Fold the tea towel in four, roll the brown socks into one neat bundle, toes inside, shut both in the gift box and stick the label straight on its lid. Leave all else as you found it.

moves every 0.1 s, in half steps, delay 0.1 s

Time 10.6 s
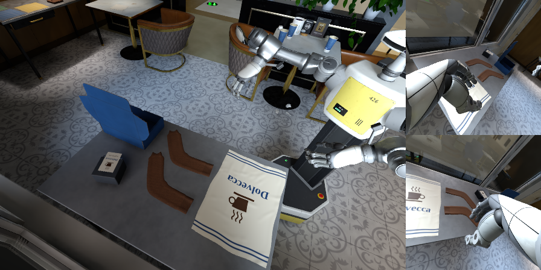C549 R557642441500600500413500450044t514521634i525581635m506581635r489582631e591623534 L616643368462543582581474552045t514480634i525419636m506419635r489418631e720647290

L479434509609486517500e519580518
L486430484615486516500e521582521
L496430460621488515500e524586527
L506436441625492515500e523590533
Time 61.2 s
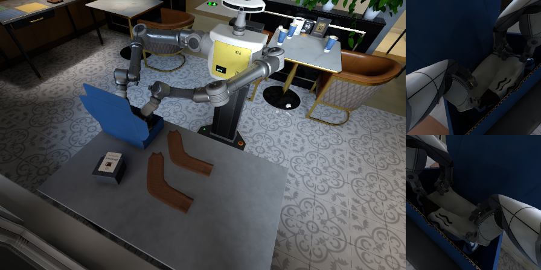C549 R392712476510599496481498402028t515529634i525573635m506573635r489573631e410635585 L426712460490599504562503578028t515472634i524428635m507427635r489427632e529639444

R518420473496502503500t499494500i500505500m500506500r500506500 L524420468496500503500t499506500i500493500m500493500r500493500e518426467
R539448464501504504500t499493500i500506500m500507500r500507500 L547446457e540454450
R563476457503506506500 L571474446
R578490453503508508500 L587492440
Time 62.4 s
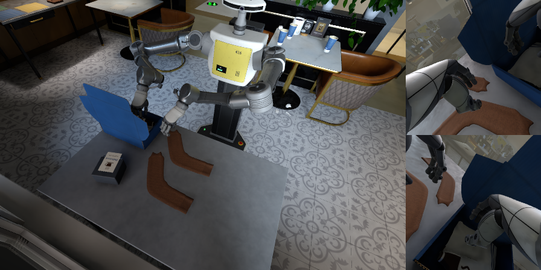C549 R431698448497600500468499405042t514522634i525579635m506580636r489581631e409661553 L471697425488599502562506578041t514478634i524421635m507420635r489420632e575622409

R582498452503506508500 L594500438e599494474
R582496452505508507500 L594498438e600488480
R582496452505508507500 L594498438e601488486
R580500453503508508500t500499500i500502500m500501500r500501500 L592500437t500499500r500501500e600494492
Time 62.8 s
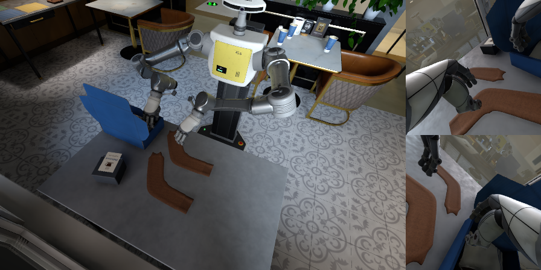C549 R448697438492600503463500407042t514522634i525579635m506580636r489581631e415669530 L491697412488599502562506578041t514478634i524421635m507420635r489420632e597621405

R570502454503506508500t500498500m500502500r500502500 L580502434i500501500m500501500e583494499
R554504454503506506500 L559506427502498500500e561496502
R522512455501506504500 L525514416502494500500e524502501
R496522454501504504500 L495520408502492498500
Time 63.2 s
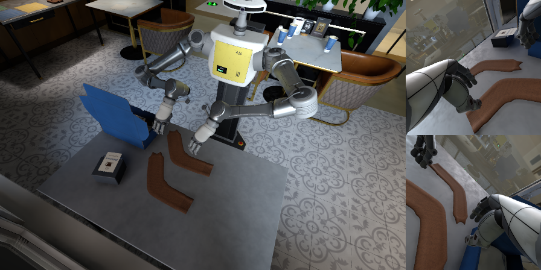C549 R460698429487599505458500409045t514520634i525581635m506582636r489582631e422672515 L505698399488599503562505578040t514477634i524421635m507421635r489421632e610620404

R480526454499504504500 L476522402502492498500
R475526453497504505500 L472524399502490498500
R476524455497504505500 L472524397500490500500e443518500
R476524455499504504500 L472524399500490500500
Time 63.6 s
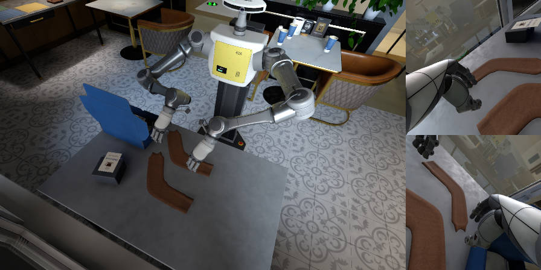C549 R457704417484599506455498411046t514520634i525581635m506582636r489583631e426673507 L501704375490599505556502583039t514477634i524422635m507421635r489421632e603623404

R476526455499502504500 L472522399500490500500
R476526455497502506500 L470524399500490498500
R476524455497504506500 L470524397498490498500
R478522459497504505500 L473522409498490500500e408542519
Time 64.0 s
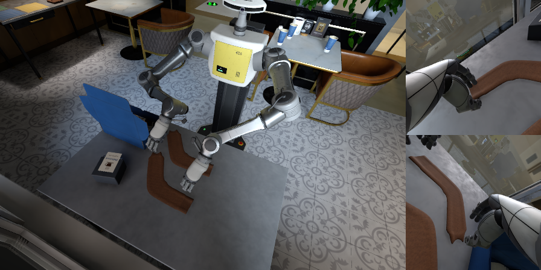C549 R452710407481598506453496412046t514520634i525581635m506582636r489583631e430674502 L495710352491599506551499586039t514477634i524422635m507421635r489421632e587628406

R487512476 L485510448
R495502495 L494498485
hold
hold
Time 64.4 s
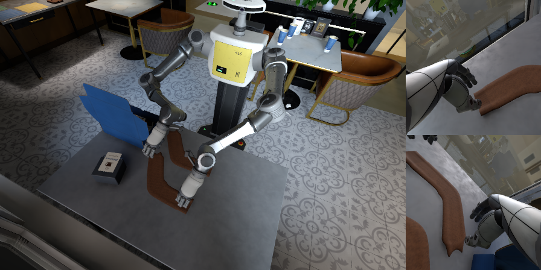C549 R449712402479598506451495413046t514520634i525581635m506582636r489583631e431674501 L492712342491599506548500588039t514477634i524422635m507421635r489421632e581631407

hold
hold
R498500500 L499500504
R498500502 L499500506
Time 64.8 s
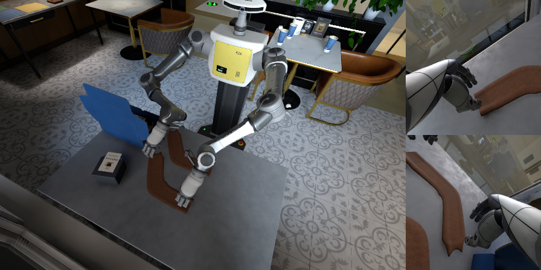C549 R449713402479598505451495413046t514520634i525581635m506582636r489583631e431674501 L492713342491599505548500588039t514477634i524422635m507421635r489421632e580631407

hold
R500498502
hold
hold
R502520502 L503520504
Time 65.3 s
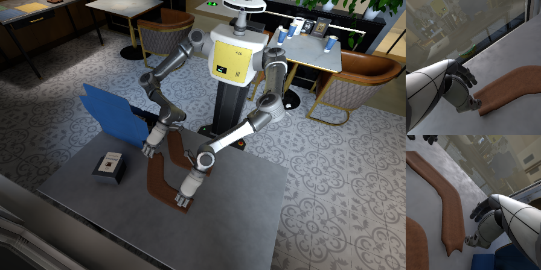C549 R449713402479598505451495413046t514520634i525581635m506582636r489583631e431674501 L491713342491599505548500588039t514477634i524422635m507421635r489421632e580631408

R502554502e510520503 L503554504
R502574502e515526504 L503576504
R500572502 L500570502
R500556502 L502554502
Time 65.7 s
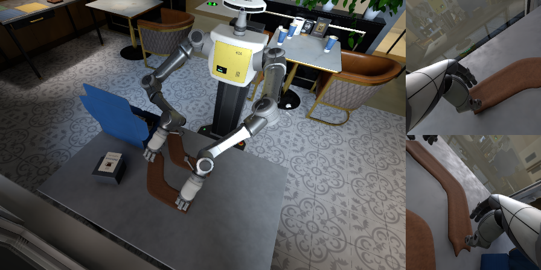C549 R449724402479598506451495413046t514520634i525581635m506582636r489583631e433677502 L491725342491599505548500588039t514477634i524422635m507421635r489421632e578639409

R503540504 L503540504
R502522502 L503522506
hold
L505504503
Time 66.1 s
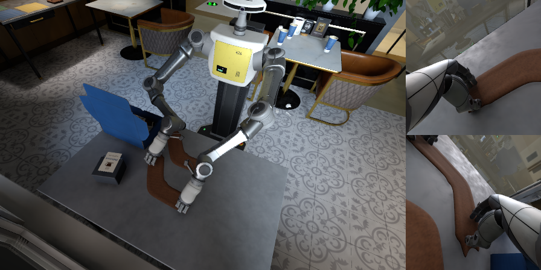C549 R449731402479598505451495413045t514520634i525581635m506582636r489583631e435681503 L491731343491599505548500588039t514477634i524422635m507422635r489421632e575646411

Rt500501500m500499500r500499500 Lt500501500r500501500
Rt501504500i500497500m500496500r500496500 Lt500498500i500503500m500503500r500504500
Rt501505500i500496500m500495500r500495500 Lt501496500i500504500m500504500r500506500
Ri500496500m500494500r500495500 L503504504i500504500r500506500
Rt501505500i500496500m500494500r500495500 Li500504500m500503501r500506500
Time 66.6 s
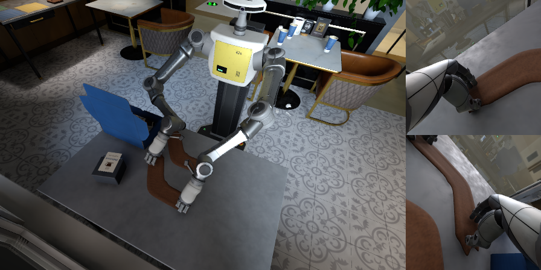C549 R449731402479598506451495413042t514521634i525579635m506578636r489579631e435681503 L491732342491599504548501588035t514475634i524424635m507424634r489425632e575647411

Ri500496500m500494500r500495500 Lt500497500i500504500m500503501r500506500
Rt501505500i500496500m500494500r500495500 Lt500497500i500504500m500503501r500506500
Rt501505500i500496500m500494500r500495500 Lt501497500i500504500m500504500r500506500
Rt501505500i500496500m500494500r500495500 Lt501496500i500504500m500504500r500506500
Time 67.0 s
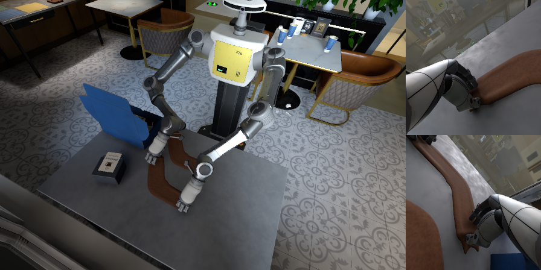C549 R449731402479598506451495413032t514524634i525574635m506570636r489572631e435681503 L491732342491599504548501588027t515472634i524430635m507429635r489433632e575647411

Rt501506500i500496500m500494500r500495500 Li500504500m500503501r500506500
Rt501506500i500496500m500494500r500495500 Lt501496500i500504500m500503501r500506500
Rt501506500i500496500m500494500r500495500 Lt501496500i500504500m500503501r500506500
Rt501506500i500495500m500494500r500494500 Lt501496500i500505500m500504501r500506499
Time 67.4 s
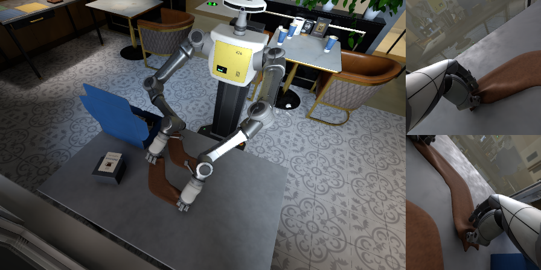C549 R449731402479598505451495413023t515528634i525570635m506563636r489566632e435681503 L491732342491599505548501588019t515469634i524434635m507434635r489440632e575647411

Rt501506500i500495500m500494499r500494500 Lt501496500i500505500m500504501r500506499
Rt501506500i500495500m500494499r500494500 Lt501496501i500505500m500504501r500505500
Rt501506500i500495500m500494500r500494500 Lt501496501i500505500m500504501
Rt501506500i500495500m500495500r500494500 Lt501495500i500505500m500504501
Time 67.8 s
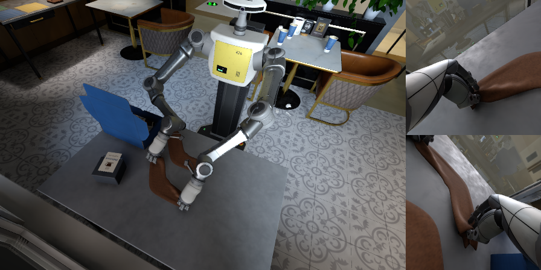C549 R449731402479598505451494413010t516534635i525565635m506555635r489559632e435681503 L491731342491599504548501588008t516465634i525440635m507441635r489447631e575647411

Rt501507500i500495500r500495500 Lt501493500i500505500m500505501
Rt501507500i500495500 Lt501492499i500506499m500505500
Rt501509499i500494500 Lt501492499m500501500
Rt501503499i500494500 Lt502488496i499506498m500503498
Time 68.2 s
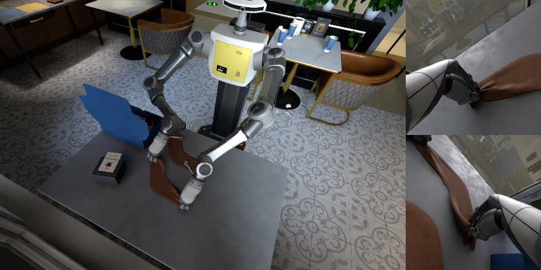C549 R449731402479598505451494413002t516538636i525560636m506552636r489552632e435681503 L491731342491599504548501588000t516462636i525446636m507445636r489448632e575646411

Rt501506498i500496499 Lt503477492i497511496m499507497
Rt502518495i498492497m500494497 Lt504467486i496516493m499510495
Rt503528489i497488494m499492495 Lt504467485
Rt504534485i496485492m499490494 Lt504467485i497517492
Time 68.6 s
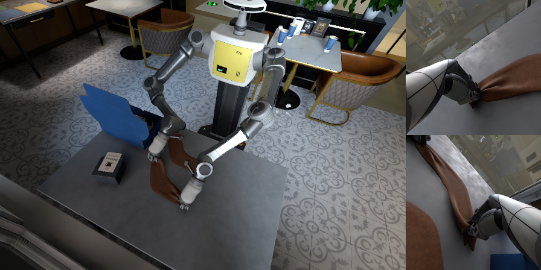C549 R449731402479598505451494413000t517539635i525555636m507553636r489552632e435681503 L491731342491599505548500588000t517461635i523447635m507446635r489448632e575646411

Rt504533485 Lt504467486
Rt504532486 Lt504468486
Rt504531486i500483493 Lt504468486
Rt504531486 Lt504468486
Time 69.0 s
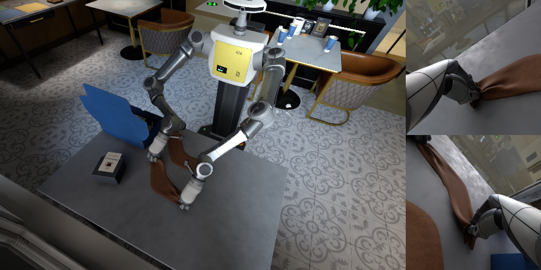C549 R449731402479598505451494413000t517542635i520557635m507553636r489552632e435682503 L491731342491599505548500588000t517459635i526448635m507446635r489448632e575646411

R503496506t504531486 L505500505t504469486
R505480509t504532486 L508490511t504469486
R506464513t504532486 L508480515t504469486m499510495e511478490
R506452515t504532486 L510470517t504469486
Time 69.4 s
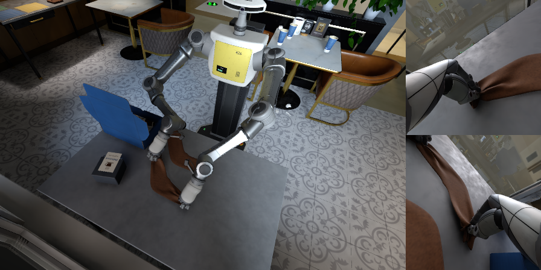C549 R449730403479598505451495413000t517542635i519557635m507552636r489552632e434681504 L492731343491599505548500588000t517458635i526448635m507445636r489448632e577645410

R506452515t504532486 L512468516t504470487i494515493
R508454513t504532486e489478493 L510470517t503470487
R505466507t504532486 L508480513t503471487
Rt504532486 L505490507t503472487m497512494
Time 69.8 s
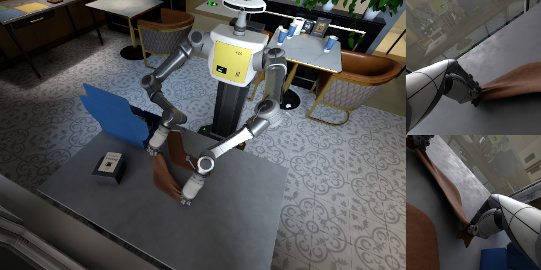C549 R450719405479598505452494413000t517542635i519557635m507553636r489552632e431677504 L493725346491599504548501588000t518455634i529447635m508444636r489448632e582638408

Rt504532486 Lt503472487
Rt504532486 Lt503472487
Rt504532486 Lt503472487
Rt504532486 Lt503473487
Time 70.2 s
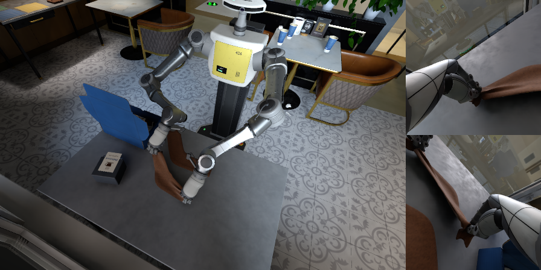C549 R450719405479598505451495413000t517542635i519557635m507553636r489552632e431677504 L494724346491599505548500588000t518455634i529447635m505445636r489448632e583638407

R503498504t504532486 Lt503473487
R505496503t504532486 Lt503473487
Rt504532486 Lt503473487
Rt504532486 L505498503t503473487
Rt504532486 Lt503473487
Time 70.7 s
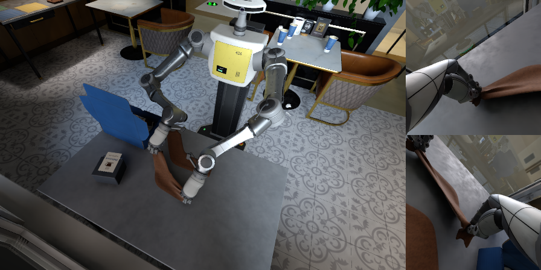C549 R451718406479598505451494413000t517542635i519557635m507553636r489552632e431677504 L494724346491599505548500588000t518454634i529447635m505445636r489448632e583638407

Rt504532486 Lt503473487
Rt504532486 Lt503473487
R503498508t504532486 L505498509t503473487
R515498532500498500500t504532486 L519500536498498500500t503473487
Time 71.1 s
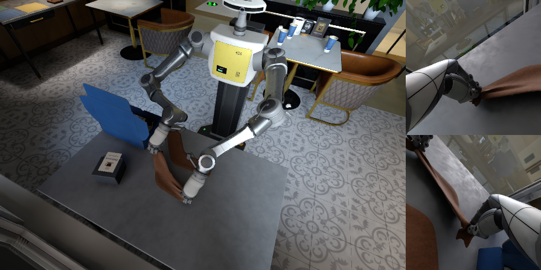C549 R451718406479598505451495413000t517542635i519557635m507553636r489552632e431677504 L494724347491599505548500588000t518454634i529447635m505445636r489448632e584638407

R526500559498496500500t504532486 L535500562498496500500t503473487
R532500570496494503500t504532486 L545498575498494502500t503473487e565498489
R532498570496494503500t504532486 L545498577498494502500t503473487e557498492
R532500570498494502500t504532486 L543502577498496500500t503473487
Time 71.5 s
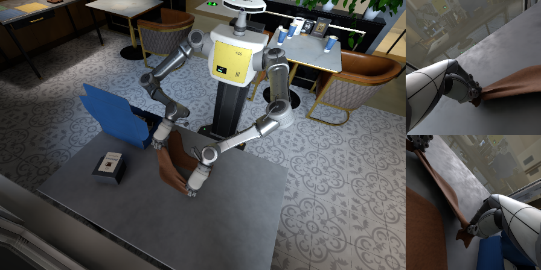C549 R456718417478598502454492411000t517542635i519557635m507553636r489552632e428681513 L501724359490599502545503589000t518454634i529447635m505445636r489448632e598637405

R530502569500494502500t504532486e489510538 L541502577498496500500t503473487
R532502568500494500500t504532486e489510538 L541500575498496502500t503473487
R532500570498496500500t504532486e491512538 L543500575498496502500t503473487
R532500570498496502500t504532486 L543500575500494500500t503473487
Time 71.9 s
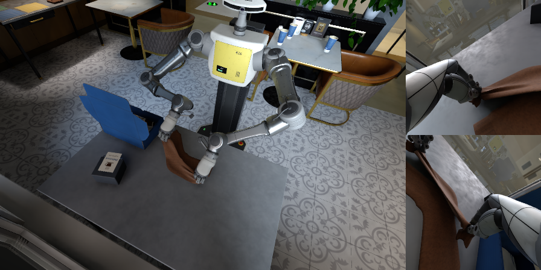C549 R461719430477597500458490410000t517542635i519557636m507553636r489552632e426683520 L508724373489599500542505591000t518454634i529447635m505445636r489448632e606638405

R529502567498494502500t504532486 L540502573500494500500t503473488
R526508559t504532486 L535504566498496500500t503473488e523508503
R520516546500496500500t504532486 L529510552t503473488
R512530527t504532486 L518516528500498500500t502476488
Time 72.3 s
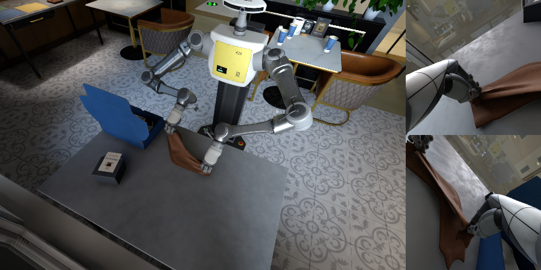C549 R468720445477597497461488409000t517542635i519557636m507553636r489552632e426687530 L517725389487599497538508592000t518451633i527450634m505445636r489448632e615641405

R503540510t504532486 L505522509t502477488
R500544502t504532486 L500524502t502477489i493513494
R500542502t504532486e505510507 L500520502t502477489
R502524502t504532486e500504502 L502510502t502477489
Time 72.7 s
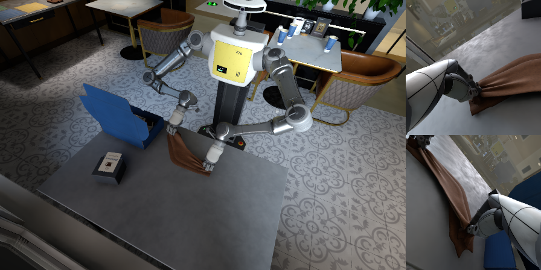C549 R469729447476597497462488408000t517542635i519557636m507553636r489552632e427690533 L519730391487599497538507592000t518451633i526446636m505445636r489448632e615645406

Rt504532486 Lt502476488i495519491
Rt504532486 Lt502476488
Rt504531486 Lt502476488
Rt504531486 Lt502477489i494518492
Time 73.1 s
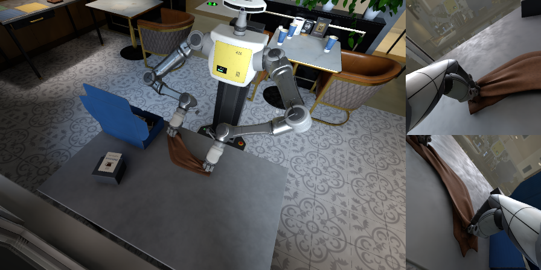C549 R469730447476597497462488408000t517542635i519557636m507553636r489552632e427690533 L519730391487599497538507592000t518451633i526446636m505445636r489448632e615645406

Rt504532486 L500500502t502477488
Rt504530487m499491495 Lt502478489i494517493m501510495
Rt502518492i504492496m500501498r499508501 Lt500490494i496506497m501502497r499493501
Rt498495498i504509500m501517501r499520501 Lt498510500i499491500m502490499r499484501
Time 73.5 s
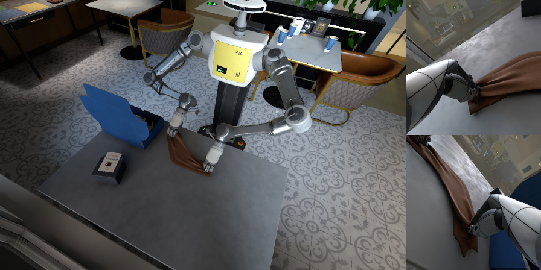C549 R469730447476597497462488408000t517542635i520558636m507554636r489554632e427690533 L519730391487599497538507592000t518451633i526445636m505445636r489447632e615645406

Rt497481499i503518500m501523499r500526499 Lt496522501i500480500m501483500r500479501
Rt496476500i502522500m499518500 Lt496526502i500483499m501479500r501487499
Rt497479500m499512499 Li499484500m500484500r500492499
Rt498485500i501506500r500503500 Lt498510500i499493500m500494500r500494499
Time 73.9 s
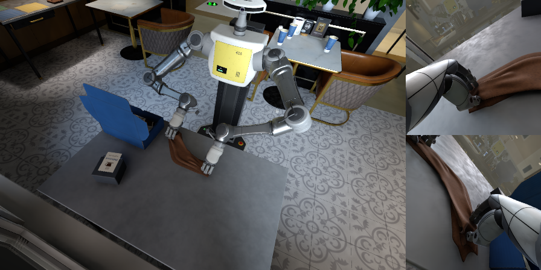C549 R469730447477597497462488408035t514525634i524577635m507576635r489578631e427690533 L519730391488599497538507592030t515473634i526428635m507426635r489428632e615645406

Lt499506500
R500490502t499493500r500502500 L502490502i500499500m500501500r500497500
R500456502i500501500m500502500r500502500 L502456500t499506500i500496500m500496500r500495500
R500428502500498500500t500502500m500501500 L505424495t499504500i500496500r500495500e507442493
